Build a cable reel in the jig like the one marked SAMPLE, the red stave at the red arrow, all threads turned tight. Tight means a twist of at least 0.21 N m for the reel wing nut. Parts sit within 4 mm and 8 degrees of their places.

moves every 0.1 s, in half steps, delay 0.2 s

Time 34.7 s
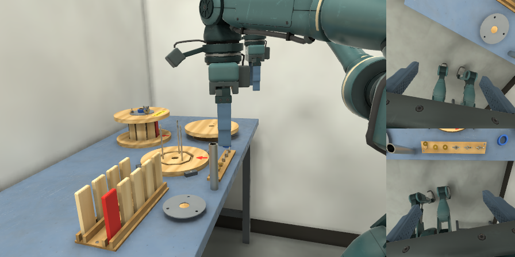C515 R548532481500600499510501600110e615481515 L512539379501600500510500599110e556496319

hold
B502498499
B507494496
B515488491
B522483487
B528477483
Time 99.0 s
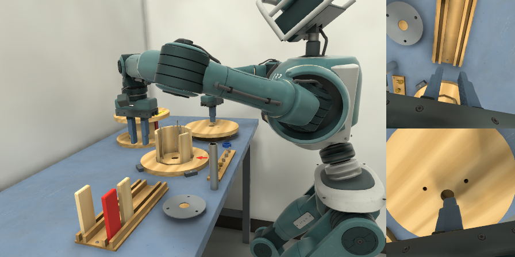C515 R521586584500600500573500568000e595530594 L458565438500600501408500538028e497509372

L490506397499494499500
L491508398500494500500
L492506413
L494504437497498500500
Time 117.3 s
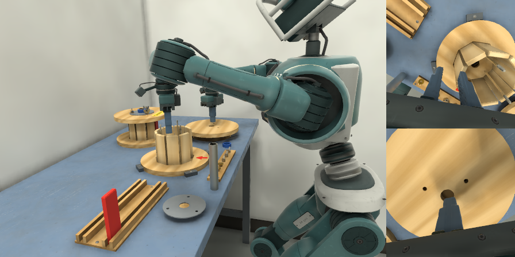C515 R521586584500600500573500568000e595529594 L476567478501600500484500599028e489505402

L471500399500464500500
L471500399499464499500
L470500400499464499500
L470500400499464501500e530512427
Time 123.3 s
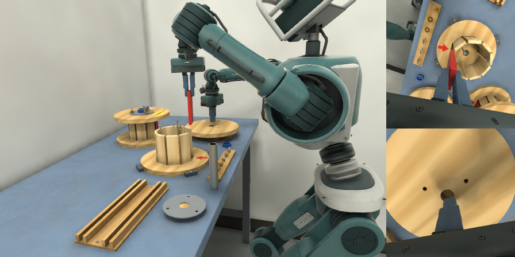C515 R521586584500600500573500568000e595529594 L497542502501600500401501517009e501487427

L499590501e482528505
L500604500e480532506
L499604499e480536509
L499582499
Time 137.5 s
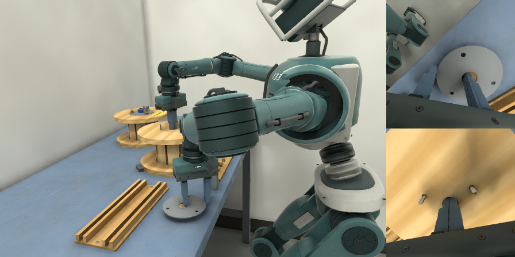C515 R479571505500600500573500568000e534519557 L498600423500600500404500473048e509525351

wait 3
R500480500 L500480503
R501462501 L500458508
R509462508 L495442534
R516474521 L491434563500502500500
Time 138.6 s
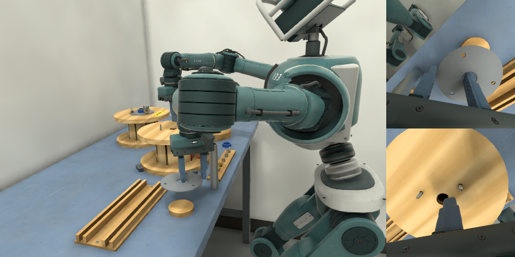C515 R486563514500600500573500568000e541515565 L496582439501600499403501475048e499514365

R563488579 L490438587501502501500e474458583
R562488580 L489444591501504501500e477462588
R562486580 L486454597500504500500e480468594
R562486580 L486462599e485476598
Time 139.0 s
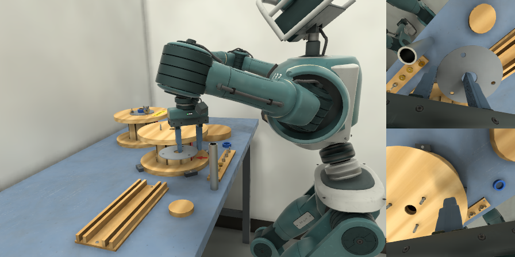C515 R499561532500600500573501568000e557516580 L494568459501600500403501477048e493504384

R563488579 L488470601500502500500e489484599
R563488579 L488478604501504501500e495490602
R562488580 L486486605501504501500e499496603
R562488580 L485492604e505504603
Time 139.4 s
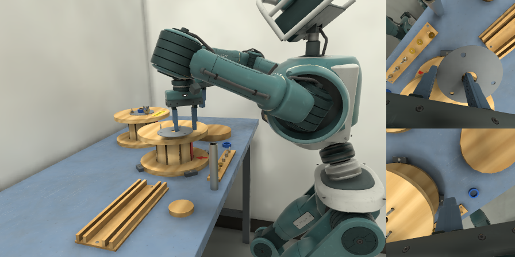C515 R511558547499600500573501568000e576518589 L491562478501600499402501479048e490500407

R560486579 L486496599500502500500e510510600
R560486579 L489502591501504501500e514514590
R563486579 L491512563
R563488579 L492522531
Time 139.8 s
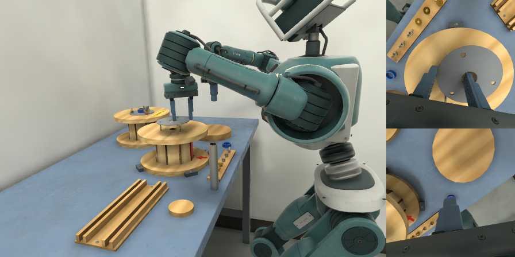C515 R525555565499600500573501568000e594522593 L489561501502600499402502481048e492502429

R559488577 L495518509
R556488572
R546490557
R530494539
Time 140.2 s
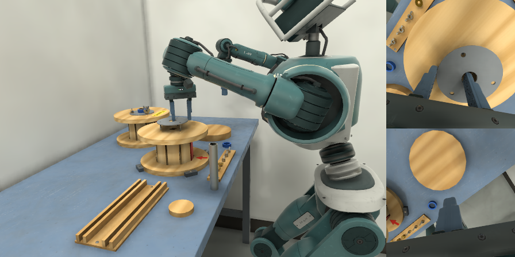C515 R538552582499600500573501568000e609527593 L487564508501600500402501482048e493505433

R513496518
hold
R500500500 L500498500
hold
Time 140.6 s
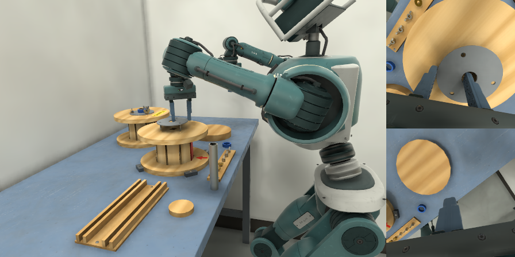C515 R544551589500600500573500568000e612528593 L487564508501600500402501482048e493505433

hold
L501502501
L501506501501502501500
L501510499
L500512497
L500516500
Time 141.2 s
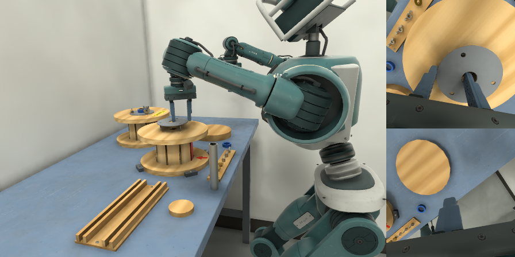C515 R544551589500600500573500568000e612528593 L488566508501600500401501483048e492505432

L500518500
L500520500
L500518500
L500510500
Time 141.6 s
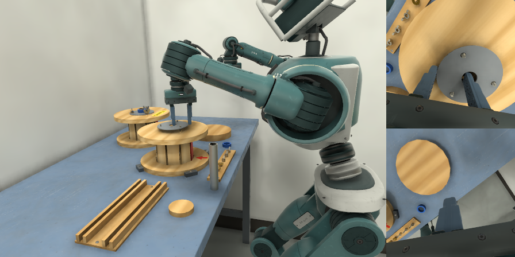C515 R544551589500600500573500568000e612528593 L488570508501600500402501483048e492507432

hold
hold
L500500500500500500510
L500500500500500500507
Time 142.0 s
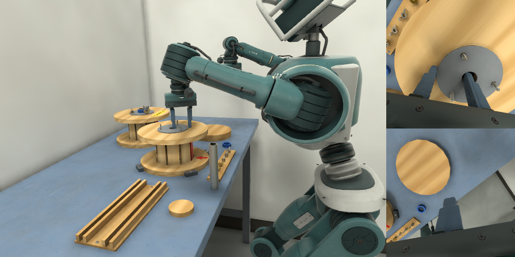C515 R544551589500600500573500568000e612528593 L488571508501600500401501483048e492508433

hold
hold
L500490500
L501468499500502500500
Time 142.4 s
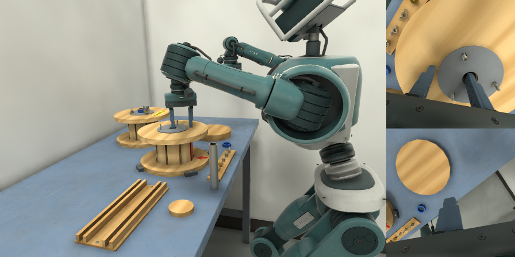C515 R544551589500600500573500568000e612528593 L488571508501600500401501483055e492508433

L508454488500518500473
L517454470500542500500
L527464454499564501500
L531480447499576501500
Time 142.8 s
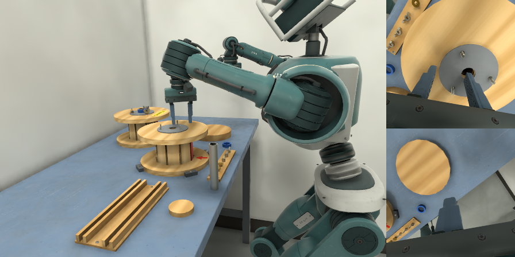C515 R544551589500600500573500568000e612528593 L489564506501600500400501493042e492504429

L532492442500582500500
L532498440499586499500e490502444
L535506437497588500500
L536516438499590501500
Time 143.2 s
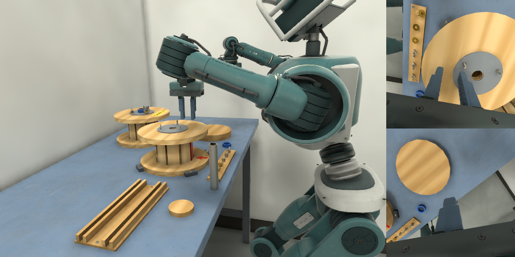C515 R544551589500600500573500568000e612528593 L496560494500600501413500549028e489504417

L536530438500590500500
L535540437499590499500
L532558442497582500500
L528580450497572500500e492542465
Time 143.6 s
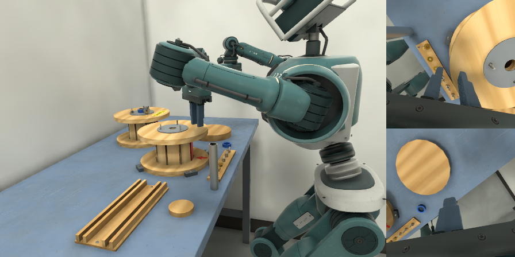C515 R544551589500600500573500568000e612528593 L503565480500600501464499593028e487510404

L521594463500556500500
L515600473500540500500
L509588481499526499500
L505564489500516500500
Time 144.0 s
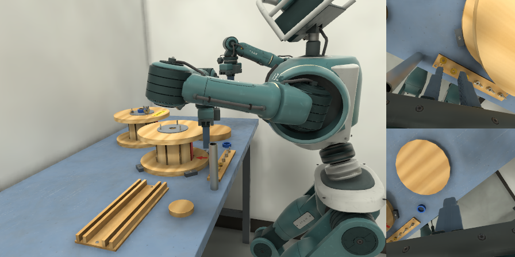C515 R544551589500600500573500568000e612528593 L509583470500600501513499599028e485521398

L504538493499510501500
hold
L500502500500500500500
hold
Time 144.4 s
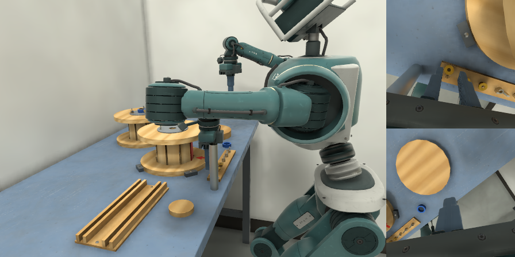C515 R544551589500600500573500568000e612528593 L511595467500600500525500597028e484526398

hold
L500502500494496500497
L501506499489492500497
L503512497484490499500
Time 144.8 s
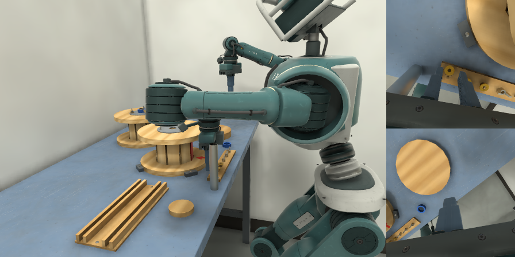C515 R544551589500600500573500568000e612528593 L510595467500600499524501597028e484526399

L504516496484490499500
L503520497490494499500
L501522499
L500514500
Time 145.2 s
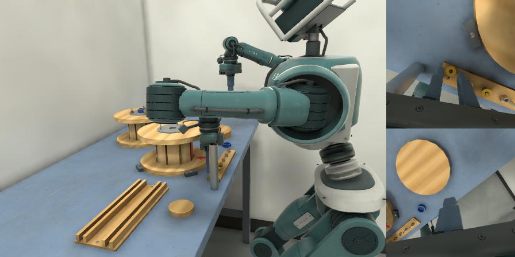C515 R544551589500600500573500568000e612528593 L511598466501599489518511598025e484527405

hold
hold
L500500500500500500475
hold
hold
